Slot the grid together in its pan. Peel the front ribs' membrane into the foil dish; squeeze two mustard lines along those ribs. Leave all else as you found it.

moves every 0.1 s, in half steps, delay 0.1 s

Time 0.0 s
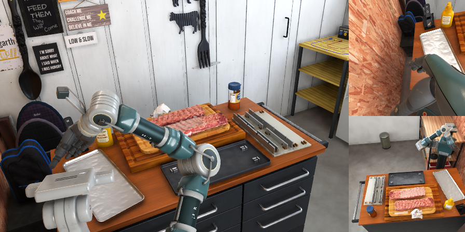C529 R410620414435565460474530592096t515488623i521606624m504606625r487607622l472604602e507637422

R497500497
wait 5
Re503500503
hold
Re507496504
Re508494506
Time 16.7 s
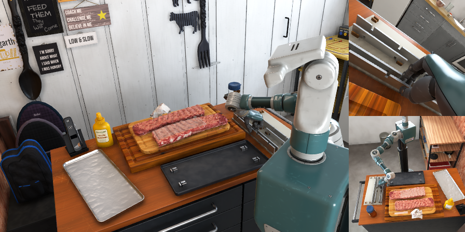C529 R580699559506600507594492534003t515537625i524556626m506555626r490540566l478539560e617636497

Rt501507498i499496499m500497498l501500499
Rt502514495i498495497m500495496r500500497l501500497
Rt502519492i498493496m500493495
Rt502517493r500500497
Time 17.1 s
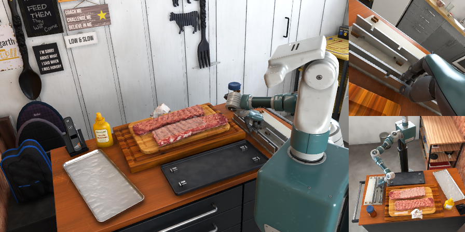C529 R580699559506600507594493535001t515539624i523554626m506554625r490540564l479539558e617636497

Rt502517494i498490497m499490496r500500497l501500498
R500492497i498490496r500500497l501500498
R500476497l501500498
R500456497i498491496r500500497l500500498
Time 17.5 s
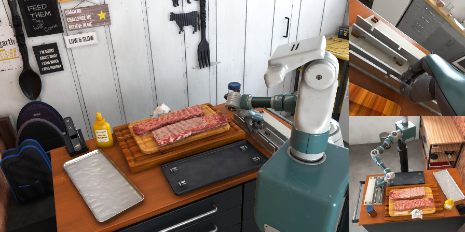C529 R580699559506600507594492535000t515539624i524553626m506553626r490540561l479539555e617636497

R501448496
R500452494t502518493i498492497r500501497l500500498
R500470494
hold
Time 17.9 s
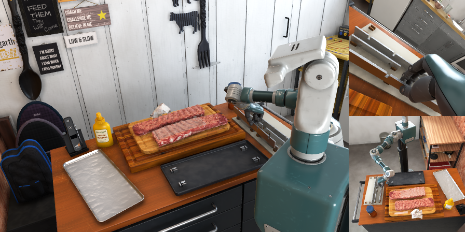C529 R580689559506600507594492535000t515539624i524554625m506553626r491540558l479539553e619633497

Rr499501499l500501499
hold
R499494496500498500500
R487478487501488499500r500501499l500501499
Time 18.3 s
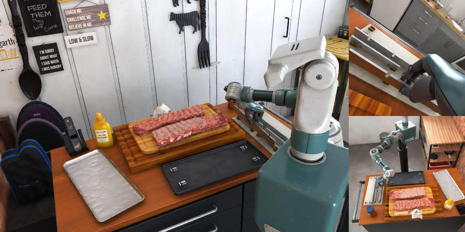C529 R580689559506600507594492535000t515539624i524554626m506553626r490541557l479540552e619633497

R478460477501476499500
R469454468503468500500
R465458467501466501500r500502499l500501499
R461466465500464500500
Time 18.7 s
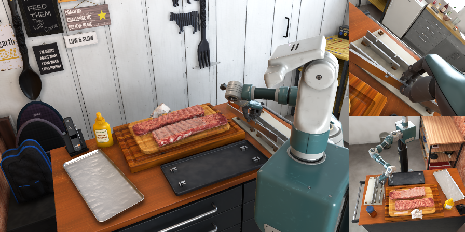C529 R575681555504599509585492551000t515539624i524554626m506553626r490542556l478541551e622631496

R461474465501464499500
R461480463501464499500
R461484463500464500500
R461488463500464500500
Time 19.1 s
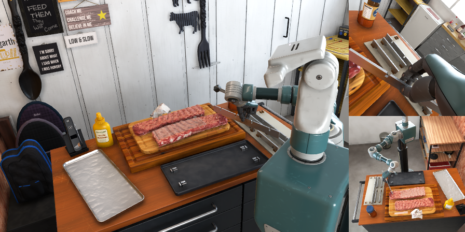C529 R565676547502599510566491575000t515539624i524554626m506553626r490543555l478542550e625629495

R460492461503464500500
R460494461503464500500
R458496463500464500500
R458498463500464500500
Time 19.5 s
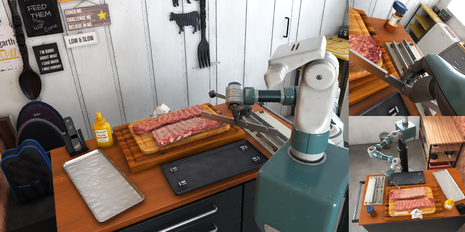C529 R556675539500599511543490590000t515539624i524554626m506553626r490543555l478542550e626629495

R458498463500464500500
R458498463500464500500
R458498463503464500500
R458502463503464500500
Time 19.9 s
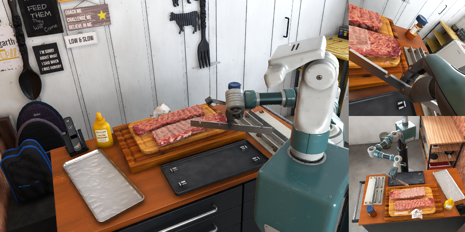C529 R546675532497599512517489598000t515539624i524554626m506553626r490543555l478542550e626630495

R458508460500464500500
R457512461500464500500
R455518460501464501500
R454526458503464500500
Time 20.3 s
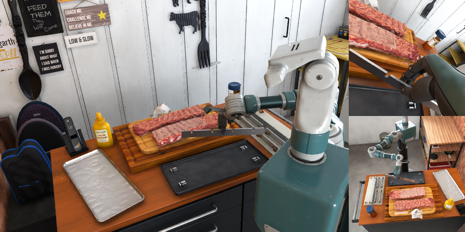C529 R538677525494599511494489599000t515539624i524554626m506553626r490543555l478542550e626630495

R455534460501466499500
R457544461500468500500
R458550463500472500500e486512505
R468550470501478501500e484510504
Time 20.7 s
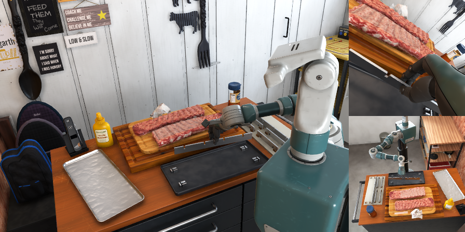C529 R528686516492599509469489594000t515539624i524554626m506553626r490543555l478542550e623633496

R475542477501484501500
R487526487
hold
hold
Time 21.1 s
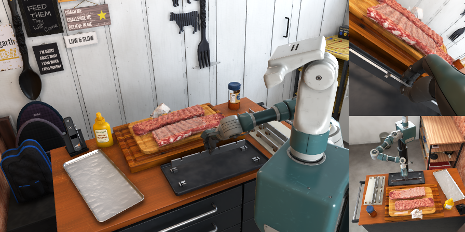C529 R524694513491599509460488591000t515539624i524554626m506553626r490543555l478542550e619635497

hold
hold
R500500497500500497500
R499504499497502494500
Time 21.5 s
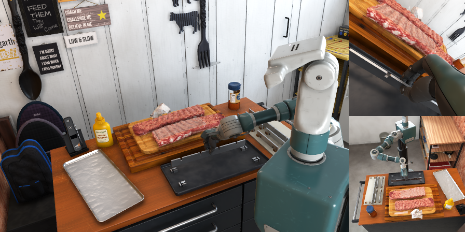C529 R524694513491599509460488591000t515539624i524554626m506553626r490543555l478542550e619635497

R497504500496502493500
R497504500497502494500
R499508499499502496500
R500512497
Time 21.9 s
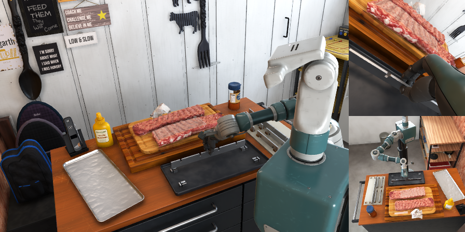C529 R524696513496600507461492592000t515539624i524554626m506553626r490543555l478542550e617636497

R500514497
R500514497
R500514497
R500512497
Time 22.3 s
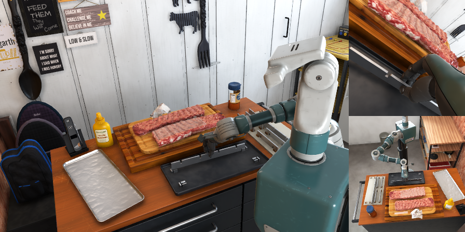C529 R523699514496600507461492592000t515539624i524554626m506554626r490543555l478542550e616637498

R501512496
hold
hold
R501498496
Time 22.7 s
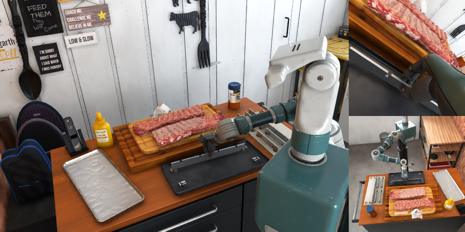C529 R523699513496600507462492592000t515539624i524554625m506553626r490543555l478542550e616637498

R501486496500500500500
R501484499
hold
hold
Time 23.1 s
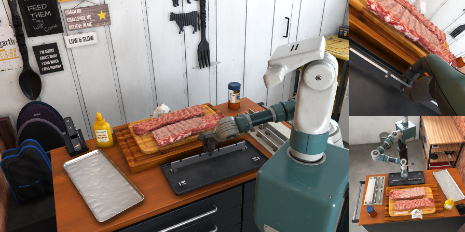C529 R524697514496600507462492592000t515539624i524554626m506554626r490543555l478542550e616637497

R501498496
R500504497
R500508497
R500510497
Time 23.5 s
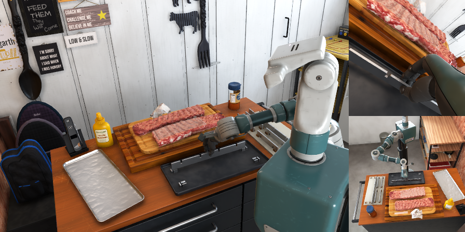C529 R524698514496600507462492592000t515539624i524554626m506554626r490543555l478542550e617637497

R500508497
R500508497
R500508497
R500506497
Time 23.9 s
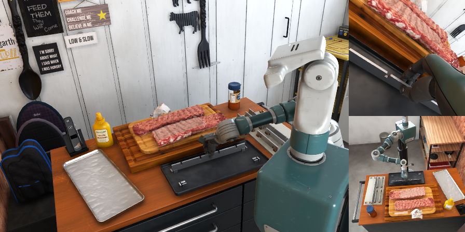C529 R524700514496600507462492592000t515539624i524554626m506554626r490543555l478542550e616638497

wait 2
Rt501509497i499496498m499495497
Rt500499500i500499500m500499500
Ri500501500m500501500
Rt500499500i500502500m500502500
Rt500499500i500503500m500503500
Rt500498500i500503500m500503500
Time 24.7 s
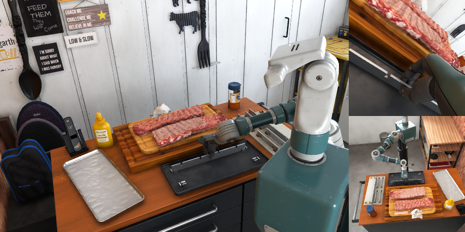C529 R524701514496600507462492592003t515537625i524555626m506555626r490543555l478542550e616638497

Rt500494500i500505500m500506500r500498504l500499503
Rt500496500
Rt500498500m500503500r500498507l501498506
Rr500500504l501499503
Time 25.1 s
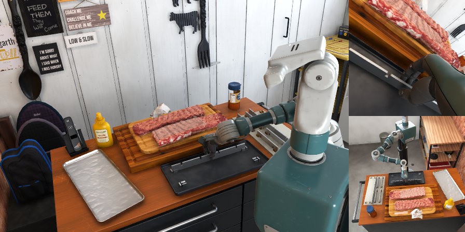C529 R524701514496600507462492592013t515532625i524560626m506561626r490542559l478541553e616638497

R500486497r500499503l501498504
R501460496r500500502l501499503
R508442500500504500500
R518436510501510501500r500500502l500500502
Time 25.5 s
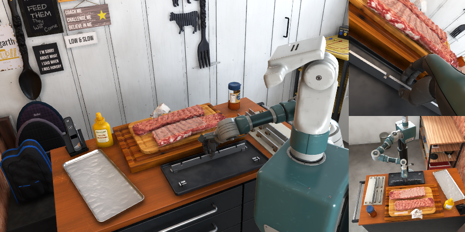C529 R524697514496600507462492592013t515533625i524561626m506561626r490541563l479539557e617637497

R534448520500520500500r500500502
R550464532500528500500
R559482538500534500500r500499501
R562492541501536501500
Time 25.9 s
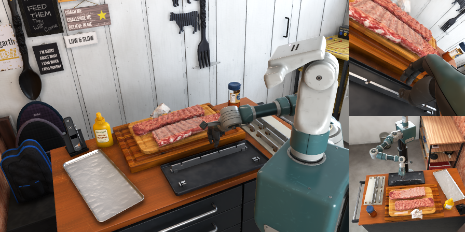C529 R531687518496600508475492596013t515533625i524561626m506561626r490541565l479539559e622633496

R562498541501538501500
R562500541500538500500
R562500541500536500500
R562498541501536501500
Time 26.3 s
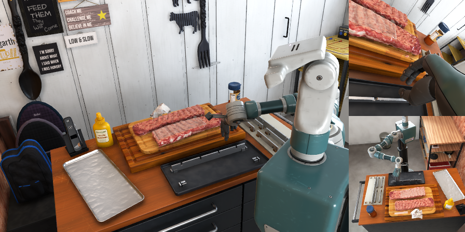C529 R546686529498600509506491599013t515533625i524561626m506561626r490540566l479539559e629631493

R563498539501536501500
R562498538500536500500
R562498541500536500500
R562498541500536500500
